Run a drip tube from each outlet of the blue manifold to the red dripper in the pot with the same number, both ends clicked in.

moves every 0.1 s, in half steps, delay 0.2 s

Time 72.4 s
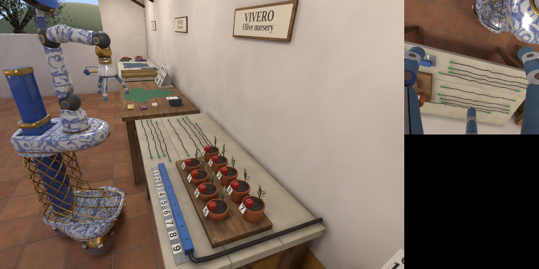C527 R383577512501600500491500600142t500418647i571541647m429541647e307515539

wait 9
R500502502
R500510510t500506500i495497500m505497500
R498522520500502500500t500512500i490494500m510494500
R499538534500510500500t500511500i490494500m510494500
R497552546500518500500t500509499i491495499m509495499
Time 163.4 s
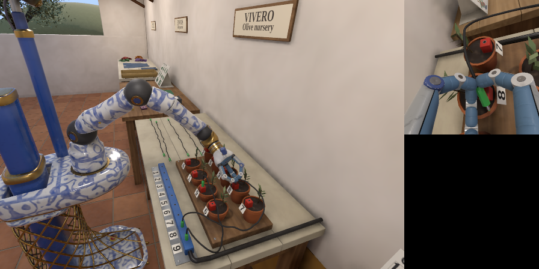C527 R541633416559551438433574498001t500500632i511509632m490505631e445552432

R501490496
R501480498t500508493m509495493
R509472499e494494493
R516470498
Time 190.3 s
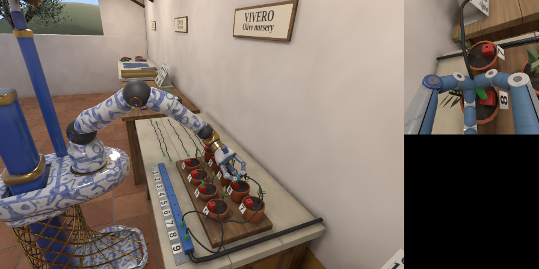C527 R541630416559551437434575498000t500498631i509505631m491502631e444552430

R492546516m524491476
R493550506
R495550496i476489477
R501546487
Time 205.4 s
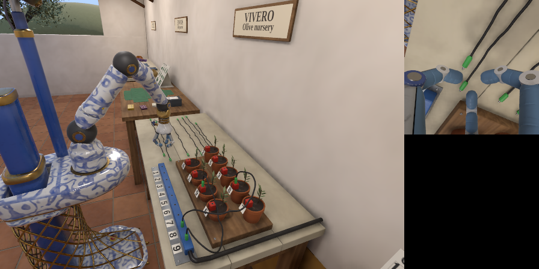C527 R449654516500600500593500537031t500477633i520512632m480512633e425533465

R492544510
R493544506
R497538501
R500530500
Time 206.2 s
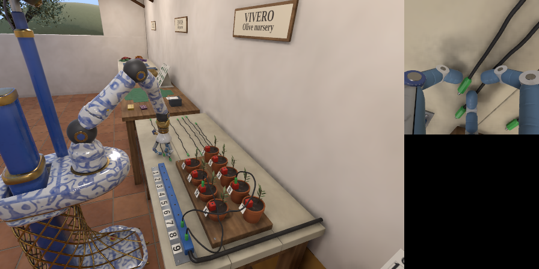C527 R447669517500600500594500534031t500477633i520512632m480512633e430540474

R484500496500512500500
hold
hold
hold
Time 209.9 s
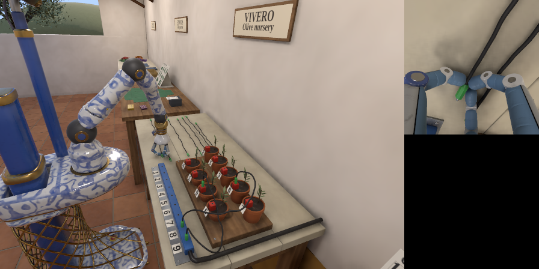C527 R445670517500600500597500524009t500482632i503501632m485508632e429540476

Rt500509496i490495491m512494493
Rt500511494i486492488m514492490
Rt500510495m511493492
Rt500510495
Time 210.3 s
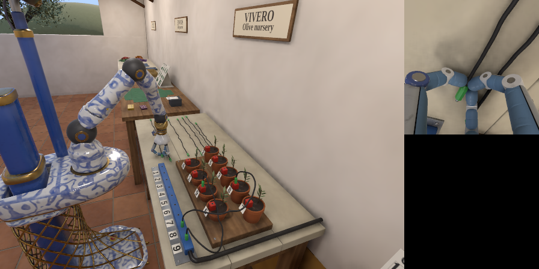C527 R445670517500600500597500524004t500485630i502502630m491506629e429540476

hold
Rt500510495
Rm510494492
R500502500
R500488500i486491488
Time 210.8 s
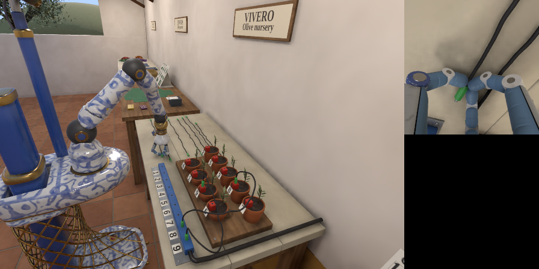C527 R445670517500600500597500524003t500485630i502502630m491506629e429540476

R501470498t500511494m510493492e494484476
R502442494t500508496i489493492m507495495
R505424487t500505498i493495495m503498498
R512428464502506501500t500506497i491494494m505496497
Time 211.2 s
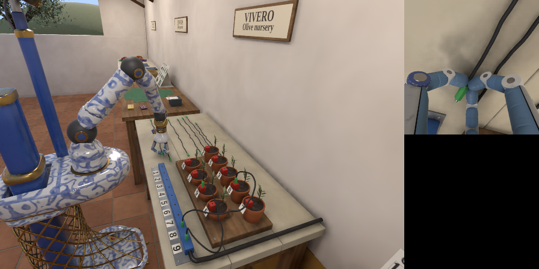C527 R446663516500600500597500524003t500486631i502502631m491506630e427536471

R520444435501512503500t500508496i489493492m506495495
R529464408499522502500t500509495i488492490m508494494
R531480390502530501500t500511493i486491488m510494492
R533486384510538502500t500512492i484490486m511493491
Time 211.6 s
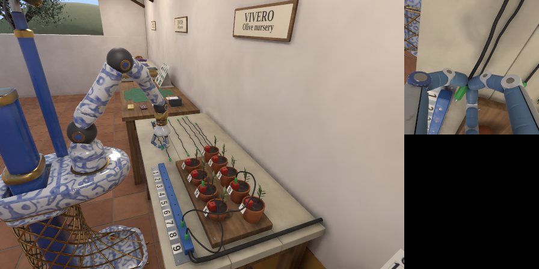C527 R450651502500600501599500515003t500485632i502502632m491506630e419528458

R534486382519542501500t500509495i488493491m507495495
R532486382527544497500t500506497i492495494m504497497
R531486384534544494500
R531488384538542491500i491494493e463498400
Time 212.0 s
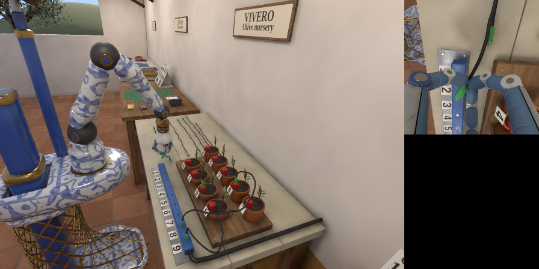C527 R457648477503599514599500484003t500485633i502502633m491506631e412523441

R531490384539542487500e461508393
R532490382539544483500
R533488380538544478500
R535490379535546475500t500508496i490493492m506496496
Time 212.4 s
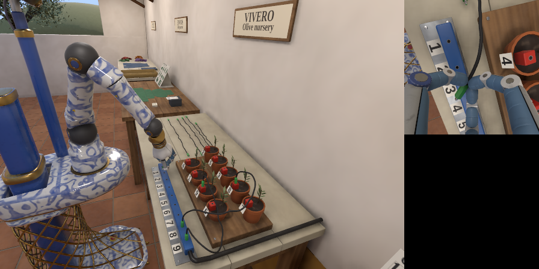C527 R464645452521590539588500453003t500485633i502502633m491506631e403525417

R537492379534546472500t500509494i488493490m508495494
R542498383531544469500t500510493i487492488m509494493
R547504387527544468500t500512492i485491486m511493491
R555510395521536472500t500513492i484490485m512492490
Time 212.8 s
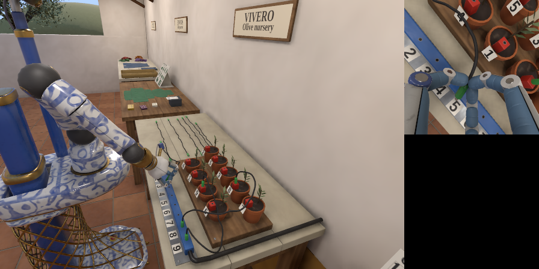C527 R473643425553570548567500426003t500486633i502502633m491506631e385541386

R559512402517528477500t500513491i483489484m513492489
R553516417510518485500
R542518430504508491500
R529518451
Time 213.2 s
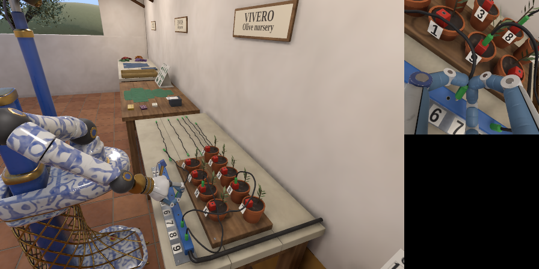C527 R486644403573553543550501413002t500486633i502502633m491506631e376563370

R518514468t500510493i486491488m510493492
R509506482t500509494i487492489m508494493
R502502494t500507496i491494493m505496496
hold
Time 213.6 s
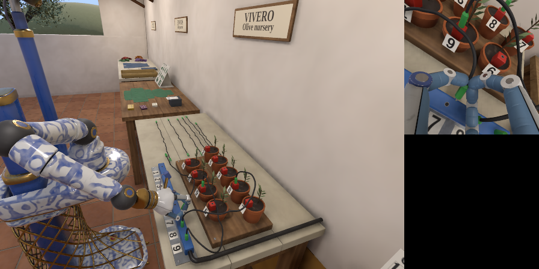C527 R490647395575551542549500413003t500486633i502502633m491506631e379567369

hold
R491506507
R483514511t500510494i487492489m509494493
R484518509t500511492i485490486m511493491
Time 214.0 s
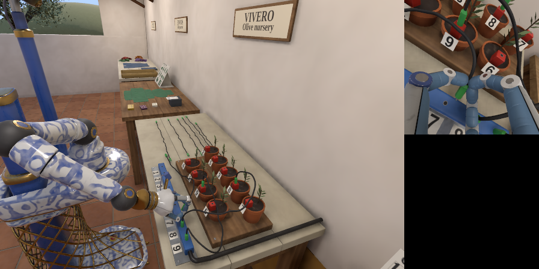C527 R489647395575551542549500413003t500486633i502502633m491506631e378567368

R492520505t500512492
R497522503
R500520500
R499514497
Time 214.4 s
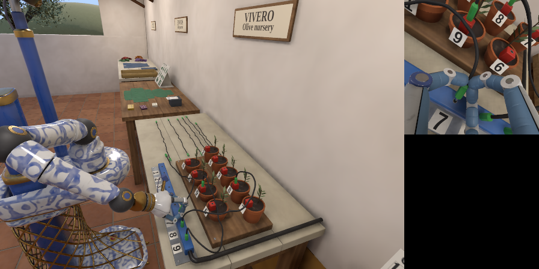C527 R487652397575551542549500413003t500486633i502502633m491506631e376571367

R497510497
R492506493t500514490i482489482m513491488
R487504489t500516488i480487479m516490485
R483506487t500518487i477486476m518488483
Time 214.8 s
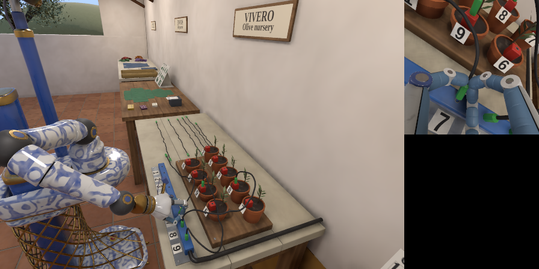C527 R487653397575551542549500413002t500486633i502502633m492506631e377573366

R484508485t500520484i476485472m520487479
R484510485499502502500t500521483i474484469m522486476
R484514485t500522482i473484467m523485474
R486522486
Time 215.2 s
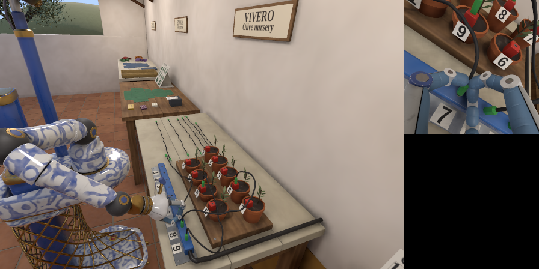C527 R484653395575551542549500413002t500487633i502502633m492506632e375571367

R490528488
R494526493
R494526498
R498526499
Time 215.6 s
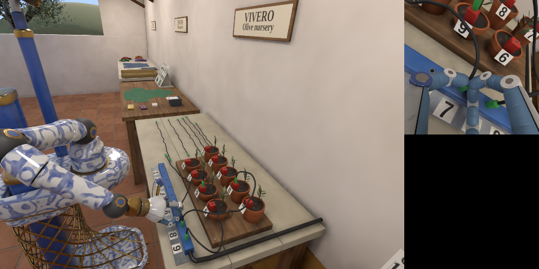C527 R483654394575551542549500413002t500487632i502502632m493507631e373572367

R503524499t500522482i473484469
R501524496
R498522495
hold
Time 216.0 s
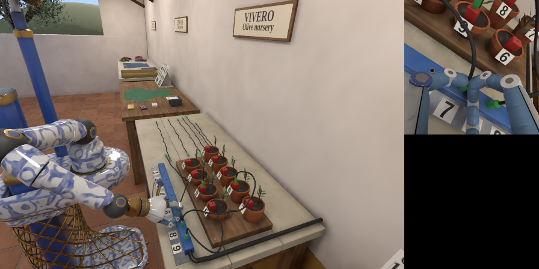C527 R483654394575551542549501413000t500487632i502501632m494506631e374572367

R498522495
hold
hold
hold
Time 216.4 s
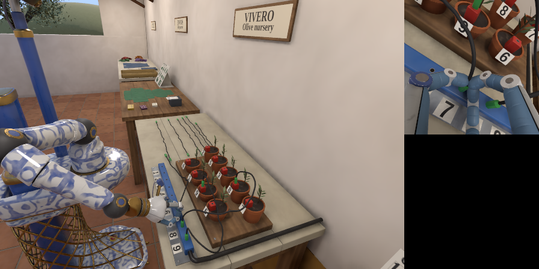C527 R483654394575551542549501413000t500487632i502501632m494506631e374572367

hold
hold
R498506495
R498490495
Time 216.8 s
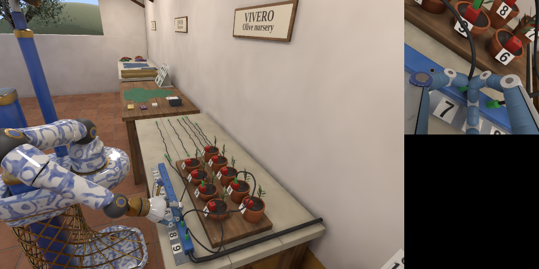C527 R483654394575551542549501413000t500487632i502501632m494506631e374572367

R498490495
hold
R498496499t500521482
hold
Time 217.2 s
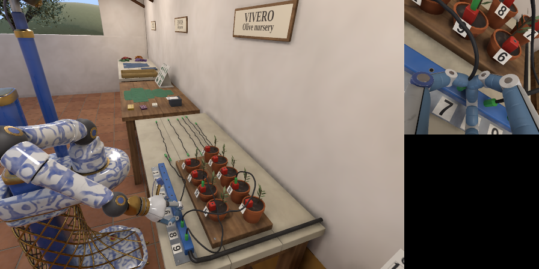C527 R483653394575552542549500413000t500488633i502499631m493504631e373570367

hold
hold
hold
R498506499
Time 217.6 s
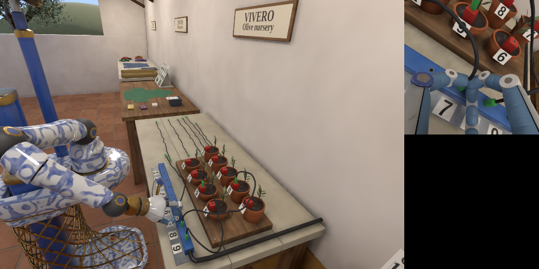C527 R483653394575552542549500413000t500488633i502500631m493504631e373571367

R498510499i474487471m522487476
R498508499t500514488i482491481m515491484
R499502497t500501496i502502496m500499496
R497500497t500490501i516511501m488506501
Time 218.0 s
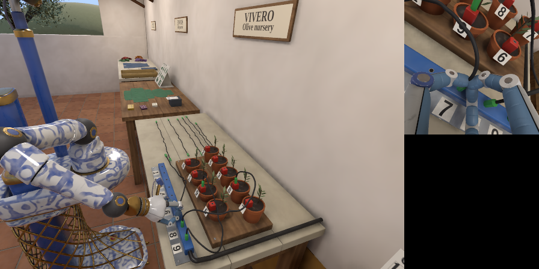C527 R483653394575551542549500413000t500488632i502500631m493505631e373571367

R494498498t500488502i519512502m487507503
R484488492t500488502i520512503
R477478487t500495500i509505502m495503502
R474458484t500500499i502501500
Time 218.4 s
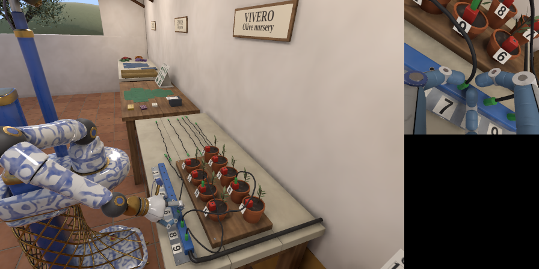C527 R481652393575552542549500413028t500477634i518511632m482511632e372569368

R476434484m499500500
R486408491
R496390499499500504500i499499500
R498390512495500507500
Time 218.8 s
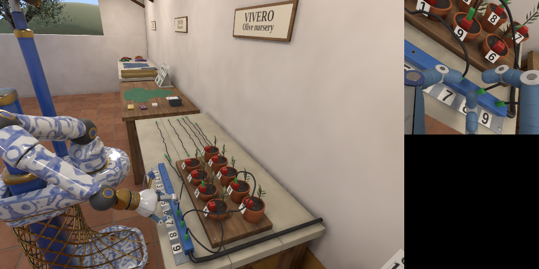C527 R476638390575552541548500413031t500477633i521512632m480511633e367556375

R498398529495500509500
R493422557494498511500
R488450587492498514500e505426594
R485474608491500518500e508432602
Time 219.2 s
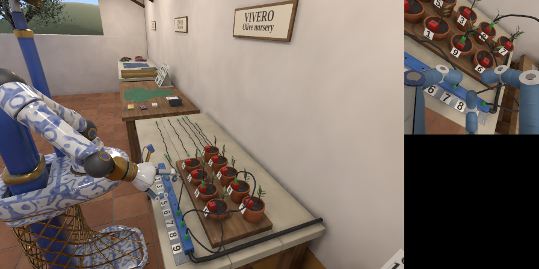C527 R475617397570560539549500413031t500477633i520512632m480511633e368534394

R482488615490500520500
R481494617488498519500
R481498617488498519500e505464600
R480500619490498520500e485486556
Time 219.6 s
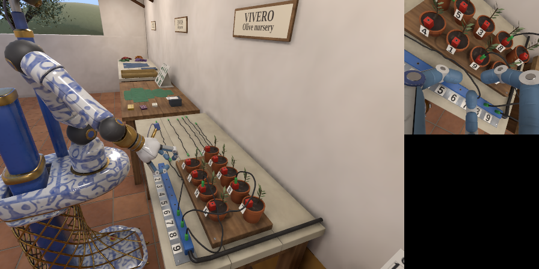C527 R471614422560573533548499412030t500477633i520511632m480511633e372519421

R479496618490498520500e477496526
R480494619490500520500e486498514
R482492621490500520500e504496519
R482494621490498520500e519494524
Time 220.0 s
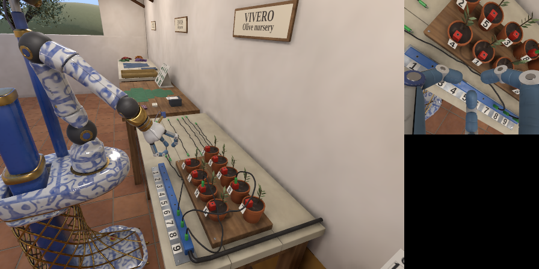C527 R467615448548584526548500412030t500477633i520511632m480511633e369517430

R482496621490498520500e532494527
R482496621490500522500e544496532
R482496621490500522500e549496544
R482496621490500520500e549498563
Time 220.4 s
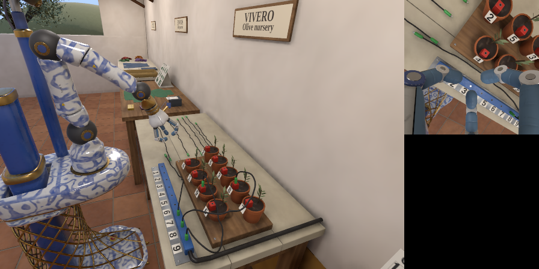C527 R462614475533593518549499413030t500477633i520511632m480511633e376515437

R482498621492500521500
R482498621491500522500e528508613
R482498621490500522500e511520635
R479496623490498520500e496534646
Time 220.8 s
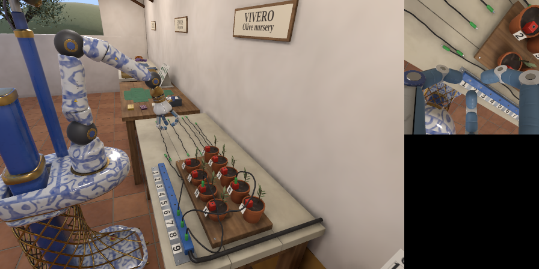C527 R458614501518598509548500412030t500477633i520511632m480511633e385516457

R480496621491498518500e492546640
R482498620494500515500e492554623
R481500617496500511500e498556602
R482500602497498507500
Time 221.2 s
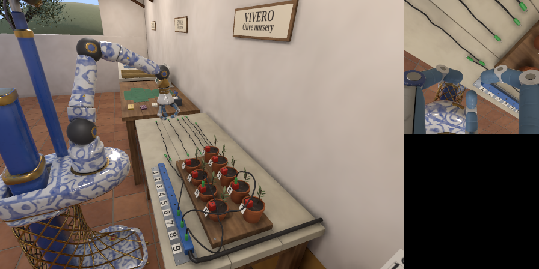C527 R453614528504600501548499413030t500477633i520511632m480511633e383526488

R488500583500500504500
R492498559e499532542
R495498536e496522528
R495500518
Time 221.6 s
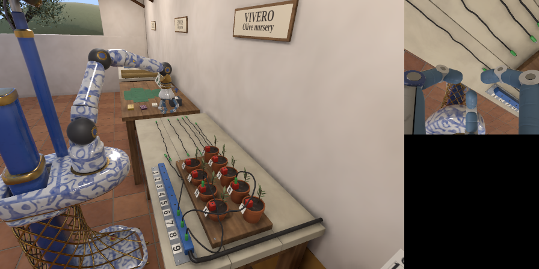C527 R450614547500600499549499413030t500477633i520511632m480511633e383536502

R501500503
hold
hold
hold
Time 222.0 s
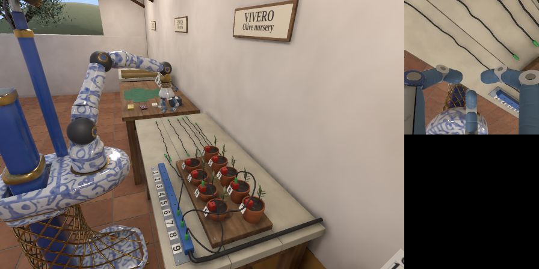C527 R450614549500600500549500413030t500477633i520511632m480511633e383537503

hold
hold
R501500498
hold
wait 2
